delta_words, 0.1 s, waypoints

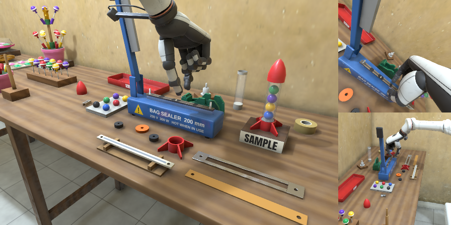R 42 207 620, 15 98 -10, 54 0 84, 13, tips 22 40 175, 23 87 176, 9 62 103, -14 57 92, -30 56 83. Base. Camera 344, 0 42 91, 100 0 0

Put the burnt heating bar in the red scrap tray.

R left 14 down 12 away 37 tipright 1 open 11t499495502i498512502m500500502r500500502l500500502 B500500500
